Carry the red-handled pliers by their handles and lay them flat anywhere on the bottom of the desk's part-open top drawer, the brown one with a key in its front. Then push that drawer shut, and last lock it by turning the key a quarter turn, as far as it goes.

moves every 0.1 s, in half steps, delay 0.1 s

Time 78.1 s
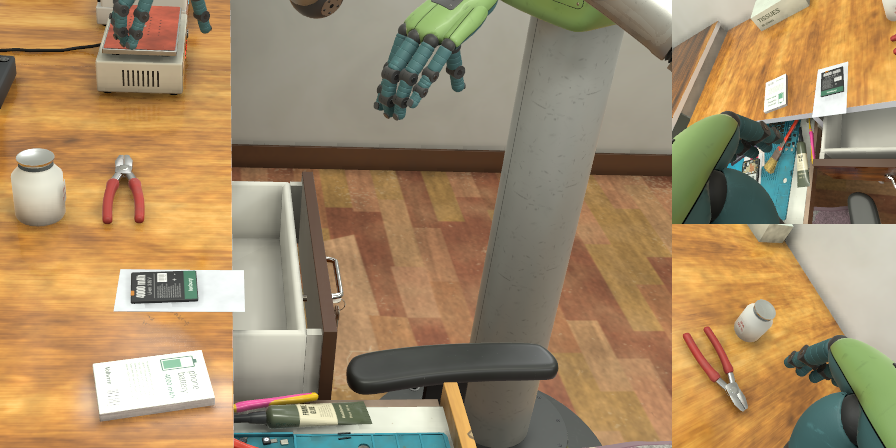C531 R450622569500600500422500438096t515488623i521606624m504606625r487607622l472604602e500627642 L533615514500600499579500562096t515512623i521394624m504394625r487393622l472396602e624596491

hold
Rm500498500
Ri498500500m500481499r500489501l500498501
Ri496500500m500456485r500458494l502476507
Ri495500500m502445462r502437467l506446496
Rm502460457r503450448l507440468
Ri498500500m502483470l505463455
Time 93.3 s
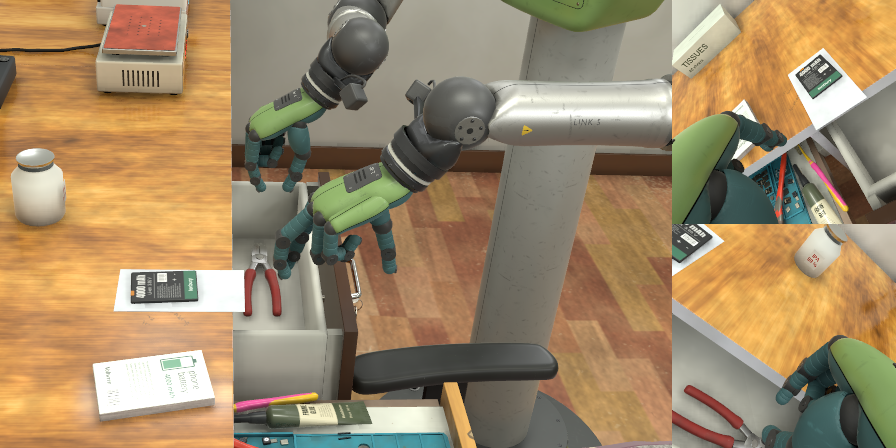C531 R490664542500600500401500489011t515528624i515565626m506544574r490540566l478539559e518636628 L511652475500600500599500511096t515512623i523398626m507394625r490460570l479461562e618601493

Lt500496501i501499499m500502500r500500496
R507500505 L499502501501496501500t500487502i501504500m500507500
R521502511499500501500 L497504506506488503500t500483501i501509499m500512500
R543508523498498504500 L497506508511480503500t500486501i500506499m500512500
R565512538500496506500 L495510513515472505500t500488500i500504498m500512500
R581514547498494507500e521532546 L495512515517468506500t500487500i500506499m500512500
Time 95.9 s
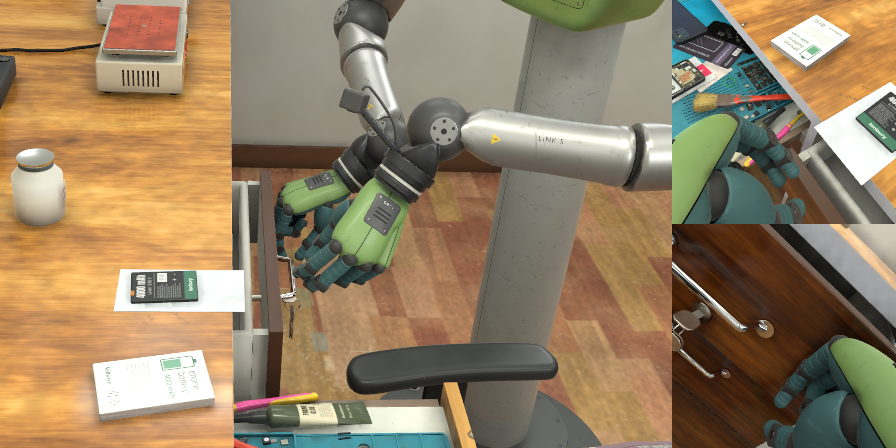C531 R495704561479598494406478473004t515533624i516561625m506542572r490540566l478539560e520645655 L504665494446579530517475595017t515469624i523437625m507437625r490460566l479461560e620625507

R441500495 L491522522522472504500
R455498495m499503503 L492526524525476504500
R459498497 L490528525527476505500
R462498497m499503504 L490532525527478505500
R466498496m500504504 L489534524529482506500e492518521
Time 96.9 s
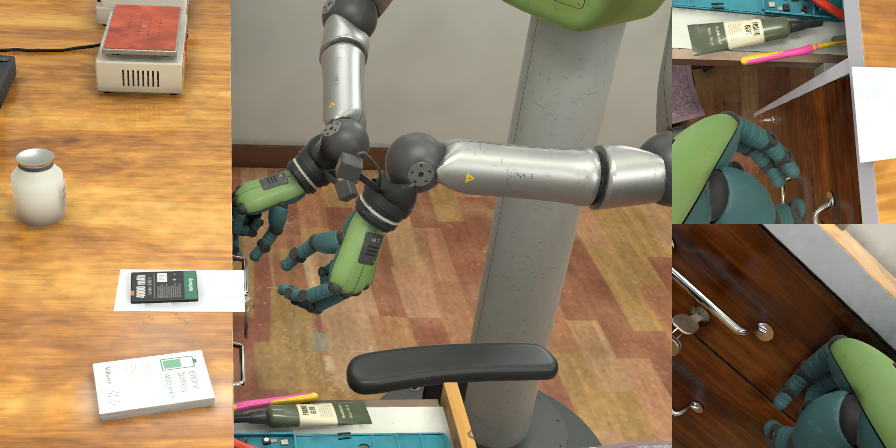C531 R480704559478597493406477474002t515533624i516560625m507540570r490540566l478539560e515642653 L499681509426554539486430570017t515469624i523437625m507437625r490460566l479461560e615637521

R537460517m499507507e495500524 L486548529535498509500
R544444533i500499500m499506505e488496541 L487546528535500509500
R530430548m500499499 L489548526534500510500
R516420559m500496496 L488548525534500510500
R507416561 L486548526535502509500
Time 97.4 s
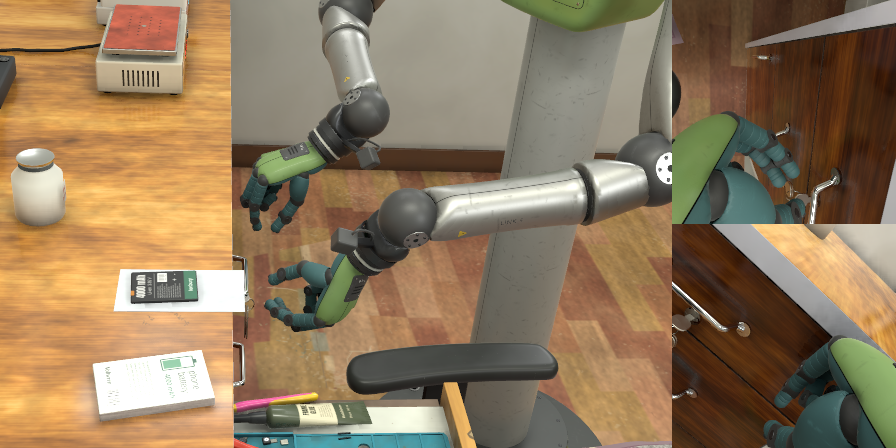C531 R488692566479598494406479473007t515533624i515561626m506548578r490540566l478539560e513642662 L495693517421532552492410542017t515469624i523437625m507437625r490460566l479461560e611641528

R507416564e475478558 L488542522529502508500
R506418563i500501500e474474554 L492530518521502505500
R506420560e477476549 L495518510513502502500
R505430553e483478540 L497506503504500502500
R502446541
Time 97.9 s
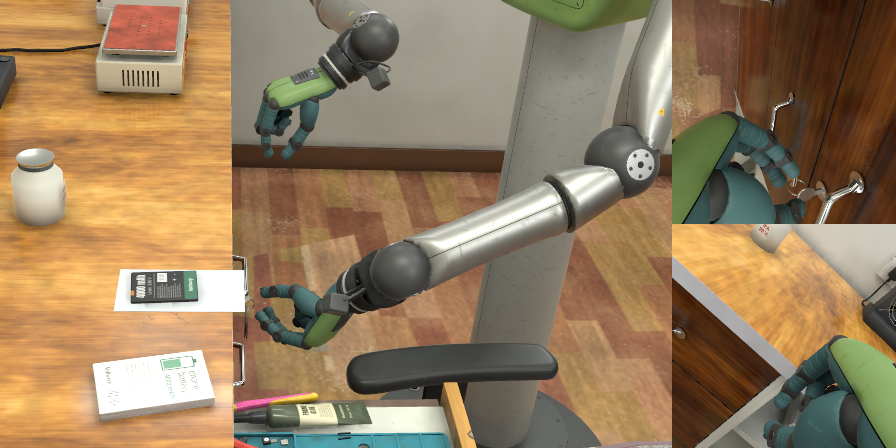C531 R489669583480598494406479473005t515533624i516561625m506544575r490540566l478539560e507636677 L492702523420513559498402519017t515469624i523437625m507437625r490460566l479461560e603642533

R502464528
R501484513
R500494503
R500498500
hold
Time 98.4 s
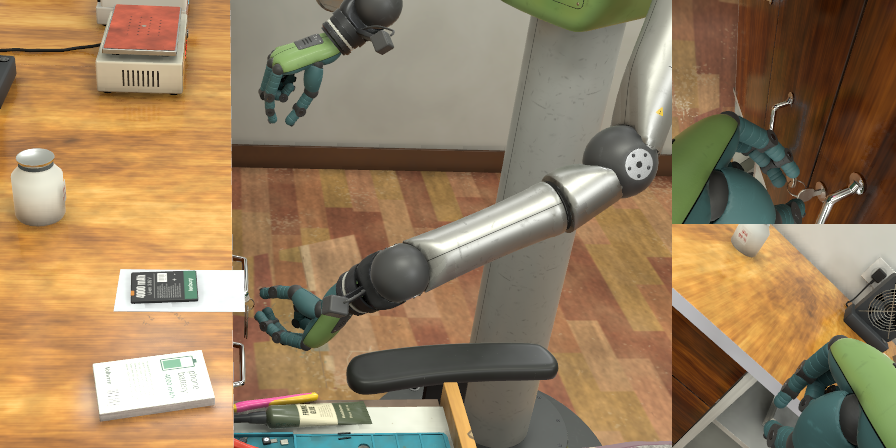C531 R490661590480598494406479473005t515533624i516561625m506544575r490540566l478539560e505634682 L492703523420513559498402519017t515469624i523437625m507437625r490460566l479461560e603642533

hold
L494506503
L486512505
L477512510
L471508516
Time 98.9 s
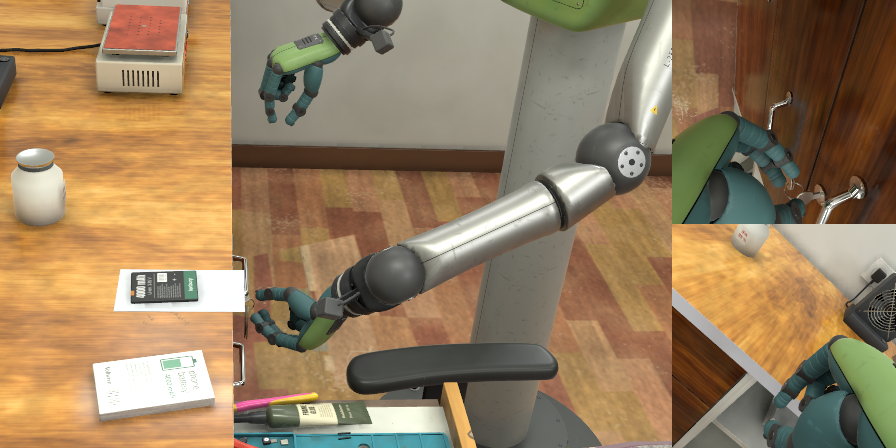C531 R490661590480598494406479473005t515533624i516561625m506544575r490540566l478539560e505634682 L490704524420513559498402519017t515469624i523437625m507437625r490460566l479461560e601642534

L475508523
L487508528
L496506525
L499504523
L498504515
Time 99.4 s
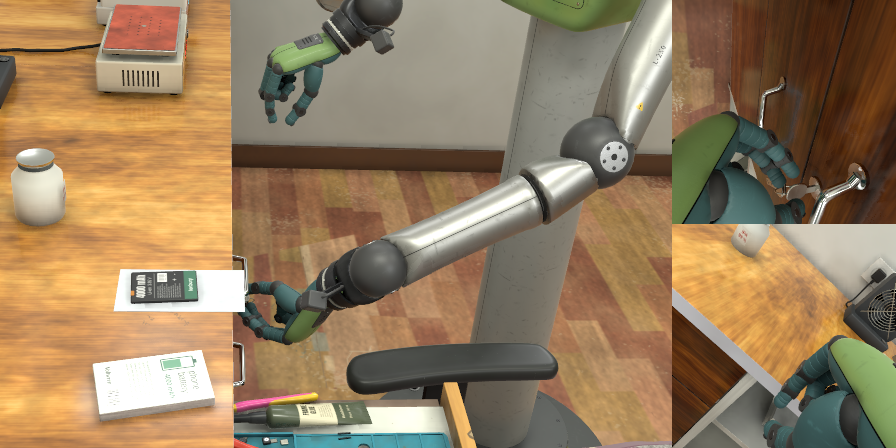C531 R490661589480598494406479473005t515533624i516561625m506544575r490540566l478539560e505634682 L486706530420513559498402519016t515469624i523437625m506438625r490460566l479461560e596641537

Lm500499501
hold
Lt500499500m500500501
Lt500495500i500504500m500506500
hold
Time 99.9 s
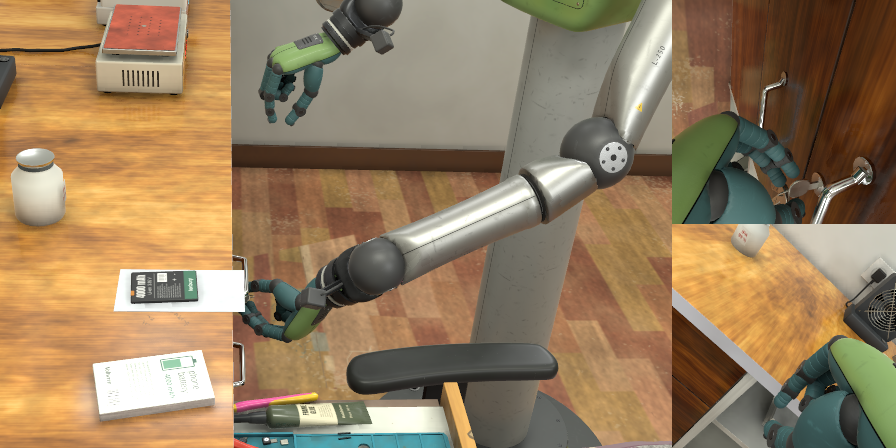C531 R490661589480598494406479473005t515533624i516561625m506544575r490540566l478539560e505634682 L486707532420513559498402519016t515469624i523437625m507437626r490460566l479461560e596642538

Lt500496500i500504500m500507499
Lt500496500i500505500m500506499
Lt500496500m500506500
Lt500496500i500505500m500505500
L501500501t500501500i500505500
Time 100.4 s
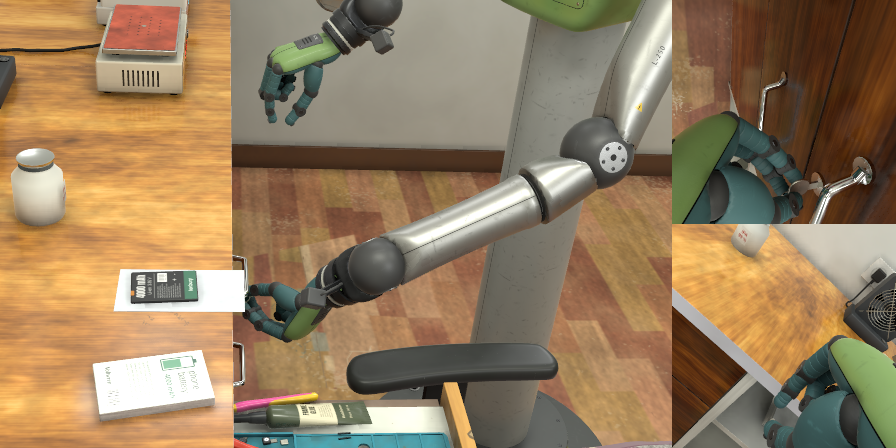C531 R490661590480598494406479473005t515533624i516561625m506544575r490540566l478539560e505634682 L486706532420513559498402519002t515463625i524445625m507448625r490460566l479461560e596642538

Lt500497499i500501499
Lt501484494i498506497m499506496r500500498l500500498
Lt503472488i497511495m498512493r500500497
Lt504468483i497514493m498513491l501500497
Lt503470484i497515493m498511493r500500497
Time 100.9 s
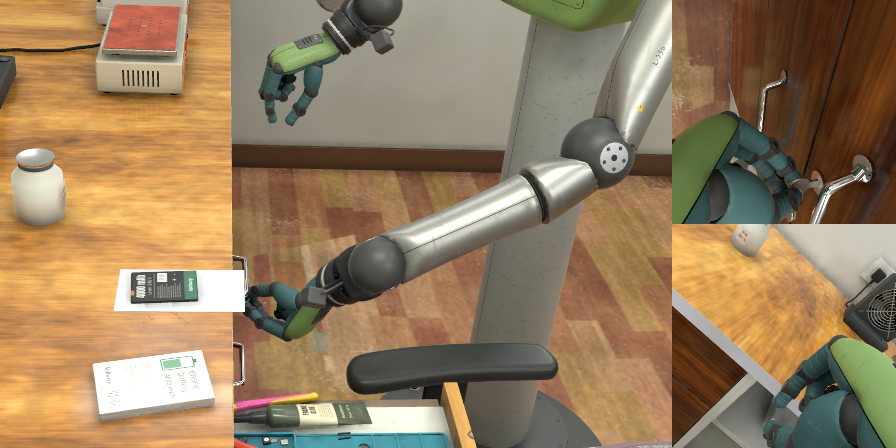C531 R490661590480598494406479473005t515533624i516561625m506544575r490540566l478539560e505634682 L486706532420513559498402519000t516459624i523447625m507453623r490460564l479461558e596642538

L500502497493500498500t502470484i496516492m498508495r500500497l501499497
L500504497482502498500t502471485i495517492m499505497r500500497
L500504497472502496500r500500497l500500498
L501504499465502494500i497518492r500500497l500500498e516500488
L500506500464504493500
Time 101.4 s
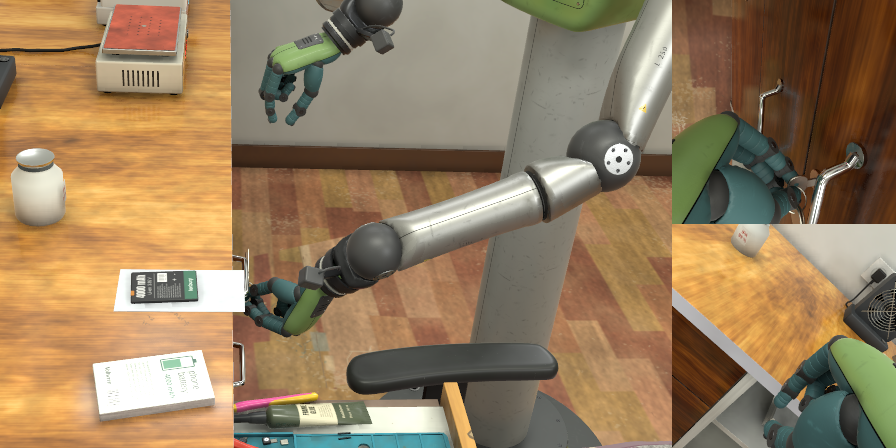C531 R490660590480598494406479473005t515533624i516561625m506544575r490540566l478539560e505634682 L485706532421523557497406533000t516458623i521446625m505459620r491460559l479460554e598643538

L500506500462504494500
L499506499461502493500t500470485m500501500r499499499l500499498
L496506498459500494500t498470484m500498501
L496508498459500494500
L496508498461500495500m500499501r500499499l500499499
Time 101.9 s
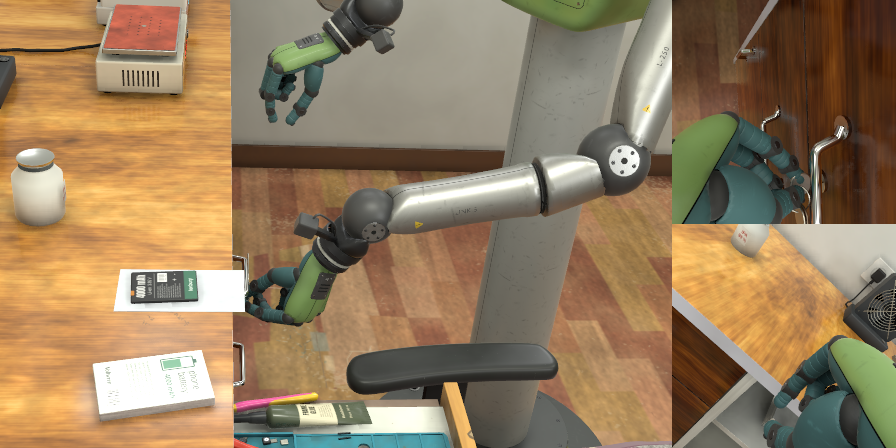C531 R490660590480598494406479473005t515533624i516561625m506544575r490540566l478539560e505634682 L486706532424546547493423564000t519459624i526446626m505461619r490459557l478459551e601643537

L496510498461500495500t497470485i493517492m500503499
L496510498459500494500
L499512499459500494500t502469484i497517492m500503497r500498499
L501516499459498494500
L500516497459498494500e488504522
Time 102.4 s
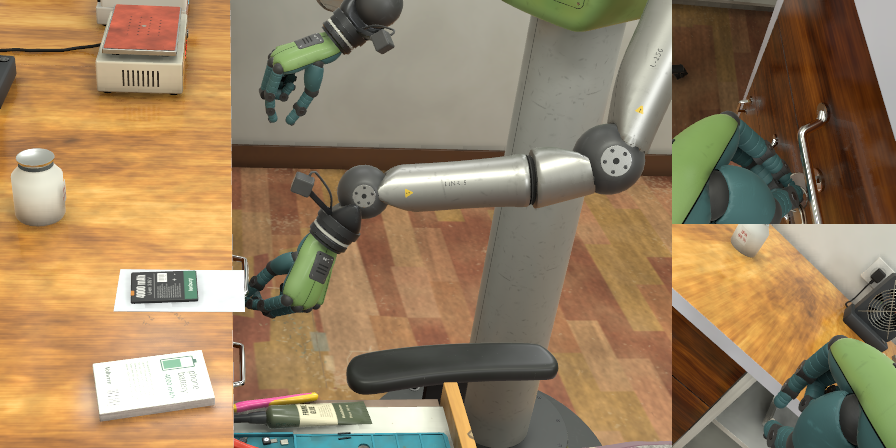C531 R490660590480598494406479473005t515533624i516561625m506544575r490540566l478539560e505634682 L485705532426561529492450586000t519458623i519445625m505461619r490458556l478458551e601646541

L497516494459498494500e485502519
L498514491461498495500
L498514491459498497500
L498514489459500497500
L498514489459500497500
